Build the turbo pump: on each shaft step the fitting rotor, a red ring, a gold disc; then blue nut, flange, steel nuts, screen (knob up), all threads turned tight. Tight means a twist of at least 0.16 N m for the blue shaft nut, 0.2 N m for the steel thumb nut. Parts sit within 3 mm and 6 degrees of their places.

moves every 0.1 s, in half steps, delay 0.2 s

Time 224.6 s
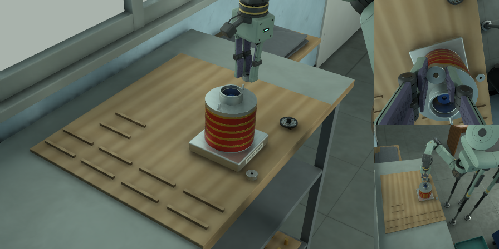C535 R531639507500600500561500421023e608607544

R493502491
R490502493
R492502495
R496506498
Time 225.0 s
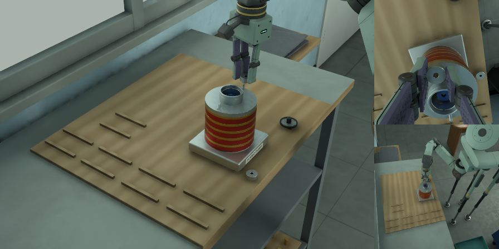C535 R529640505500600500561500421023e606606544

R500508498
R502510500
R500510500
R500512500
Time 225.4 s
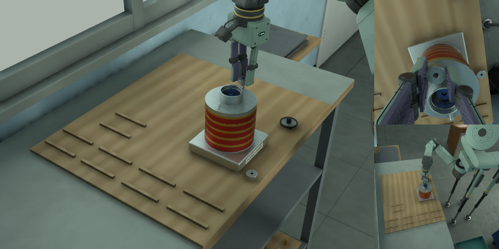C535 R528641505500600500561500421023e605606544

R500510500
R500508500
R500506498
hold
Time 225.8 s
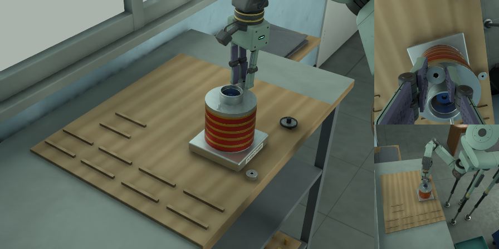C535 R528643505500600500561501421023e606607544

hold
R500500500
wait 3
R500500500500500500510
R500500500500500500507
hold
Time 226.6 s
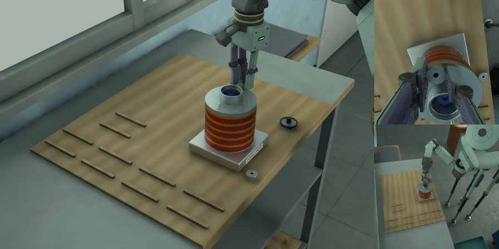C535 R528643505500600500561500421023e606608544

hold
R508500503
R531500512e538492495
R539500523e559482490
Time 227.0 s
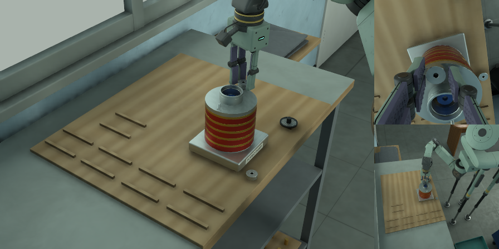C535 R528643505500600500561500421030e606607544

R518500527e539482491
R487500513
R453500485
R449502460
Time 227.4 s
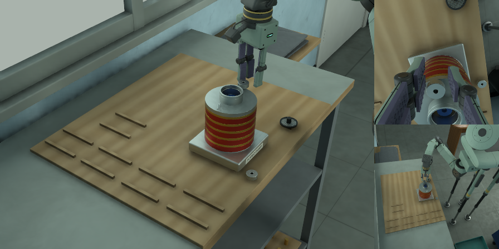C535 R533643509499600500561501421030e614605543

R471500458500500502500
R509500483
R547500515
R554500538
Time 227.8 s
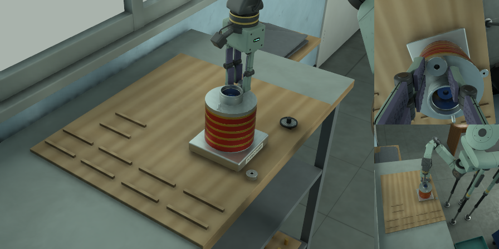C535 R526643503500600500561500421030e605602542

R529500538
R493500518
R455500485
R449502460
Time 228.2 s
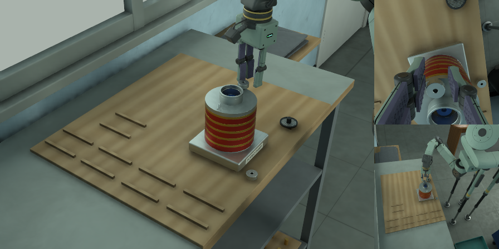C535 R533643509499600500561500421030e614605543

R471500458
R509500483
R547500517
R556500538
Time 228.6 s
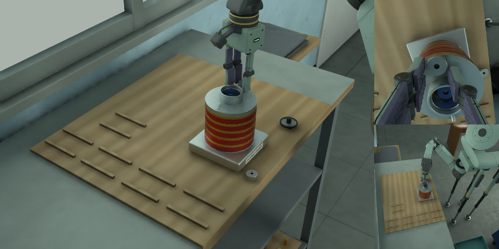C535 R526644503500600500562500421031e605602542

R529500538
R493500518
R455500485
R449500460
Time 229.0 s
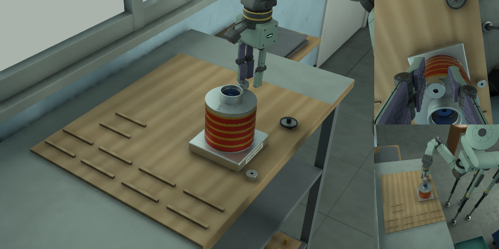C535 R533643509499600500561500421030e614605543

R471500460
R509500483
R549500515
R556500538
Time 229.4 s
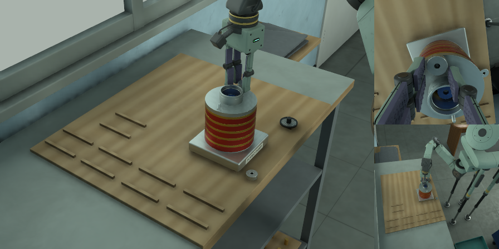C535 R526644503500600500562500421030e605603542

R529500538
R493500518
R453500487
R446500462
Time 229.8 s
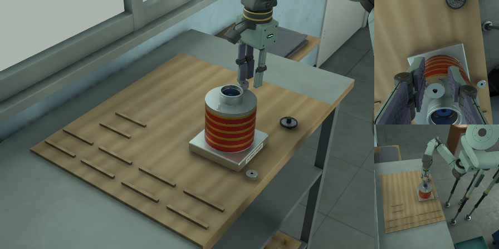C535 R533644509499600500561500421030e614606543

R471500458
R509500483
R547500515
R556500538
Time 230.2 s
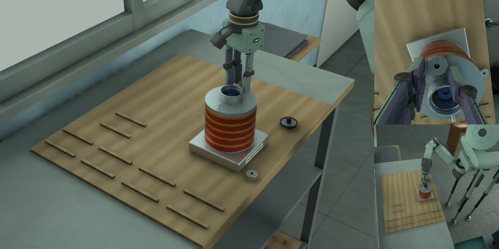C535 R526644503500600500562500421030e605603542

R531500540
R493500518
R453500485
R447502460
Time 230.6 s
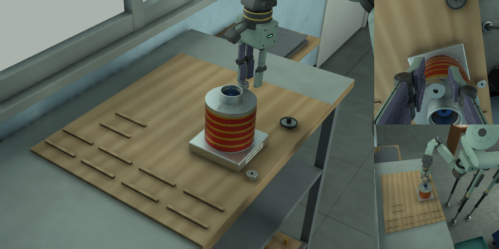C535 R533644509499600500561500421030e614606543

R473500460
R509500483
R547500517
R556500538
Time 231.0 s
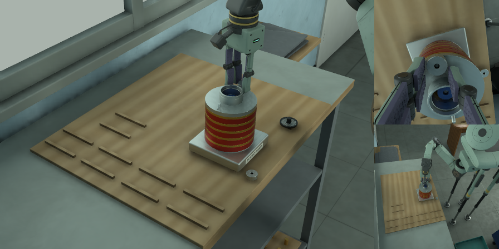C535 R526644503500600500562500421030e604603542

R529500538
R493500518
R453500485
R444500466
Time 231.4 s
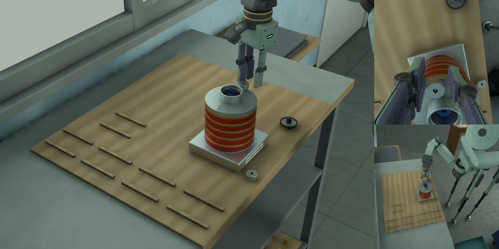C535 R533644509499600500561500421030e614606543

R460500473
hold
hold
hold
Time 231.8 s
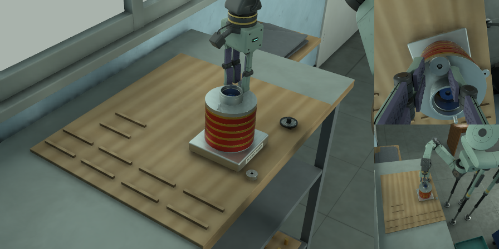C535 R525644504501600499562499421031e604603543

R509500493
R521500487
R544500507
R554500532
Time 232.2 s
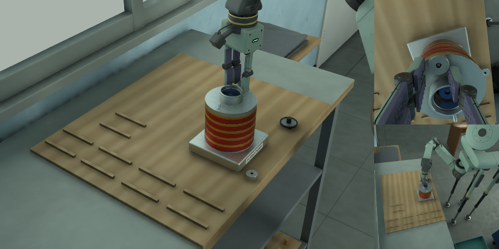C535 R526644503500600500561500421030e604603543

R526500530
R481500509
R457500489
R461502477
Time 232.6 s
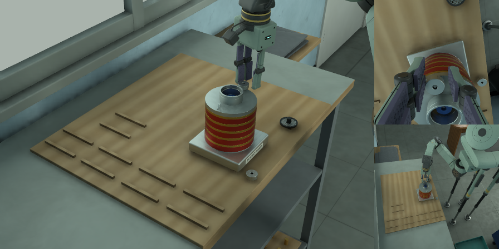C535 R531644508499600500561500421030e612606543

R482500477
R507500480
R542500507
R554500534
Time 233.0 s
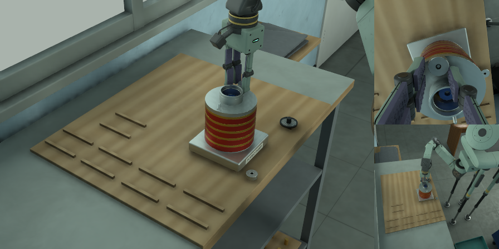C535 R525644503500600500561500421030e604603543

R528500530
R483498509
R455500489
R461502477
